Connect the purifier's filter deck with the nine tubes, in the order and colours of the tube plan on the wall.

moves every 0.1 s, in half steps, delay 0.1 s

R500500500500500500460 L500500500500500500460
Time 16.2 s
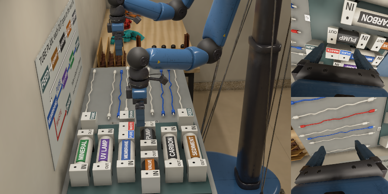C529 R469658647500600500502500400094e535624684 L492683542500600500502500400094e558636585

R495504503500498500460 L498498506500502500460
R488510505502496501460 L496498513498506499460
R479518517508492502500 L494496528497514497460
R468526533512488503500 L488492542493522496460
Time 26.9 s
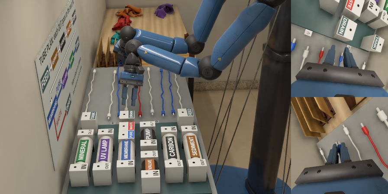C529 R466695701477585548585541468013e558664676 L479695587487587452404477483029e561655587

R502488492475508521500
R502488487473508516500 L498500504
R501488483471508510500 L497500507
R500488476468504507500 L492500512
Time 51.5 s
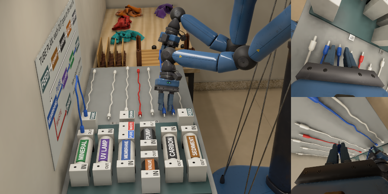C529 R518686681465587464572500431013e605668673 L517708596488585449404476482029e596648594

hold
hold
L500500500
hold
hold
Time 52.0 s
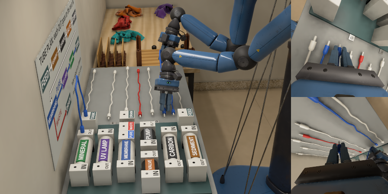C529 R518686681465587464572500431013e605668673 L517708596488585449404476482013e596648594

R500500497 L500498500
R496498485 L500490500
R492496470500498500500 L500480500
R484494447500496500500 L500464497506498499500
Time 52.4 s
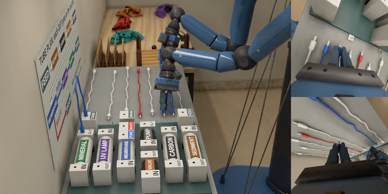C529 R517686679466587464572500431013e605668673 L517706596488585449404476482013e596648594

R476492424500494500500 L496450495511494498500
R471490410498494499500 L494442491520492497500
R470490405498494499500 L490440486524490497500
R469488402500492500500 L486448482528488498500
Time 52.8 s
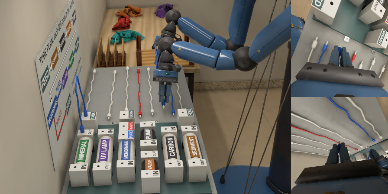C529 R511684659468587463575499434013e601668672 L515693594492592461405481474013e595648590

R469488402500490500500 L481456479531488498500
R468488404498490499500 L479462475532490500500
R470490405497490500500 L478468472532490503500
R471490403499490502500 L477474471532490503500
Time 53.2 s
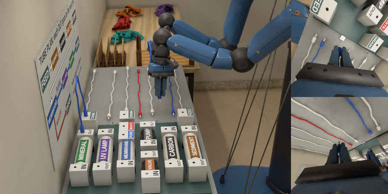C529 R504682637471587460580499440013e592667669 L511685589494598484408488462013e590646583

R471488403500488500500 L475476470531490505500
R471488403498488499500 L473480466530488507500
R471490403497488500500 L471486462531488508500
R470490405499488502500 L469488461530490509500
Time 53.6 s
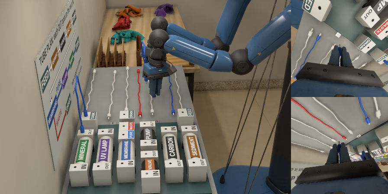C529 R498680618475587458585498447013e583664664 L505681582491600504412494453013e588644576

R470488405499488502500 L467486457529490511500
R471488403499488502500 L463488452530490514500
R471488406499490502500 L461490448530490514500
R474490410498492499500 L461490445527490514500
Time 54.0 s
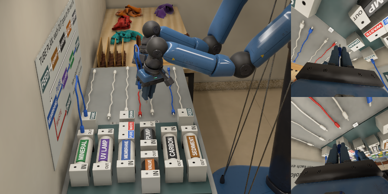C529 R490678594479587455590499456013e570657652 L496678571480594528416499445013e585642563

R475490418498492499500 L461490445524492515500
R481492440499494502500 L470494456517494510500
R488494462499496502500 L481494472510496507500
R494496484 L491496489504498505500
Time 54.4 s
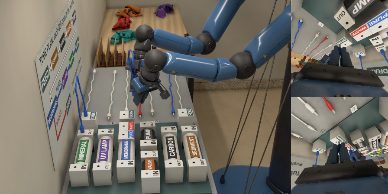C529 R486677579481587454592498460013e563651644 L489676561471587540419500441013e583639555

hold
L502498501500500500500
L502500501
hold
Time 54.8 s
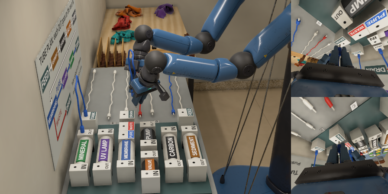C529 R486676579481586453592498460013e563651644 L489676561470586540419500441013e583639555

hold
B502501501
B505502502
B509503504
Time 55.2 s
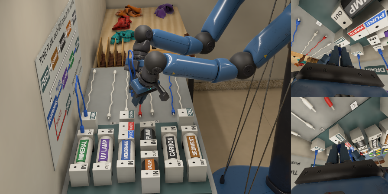C529 R485676578481586453592498460013e562651644 L489676560470586540420500441012e583639555

B513505505
B516506507
B519507508
B522508509
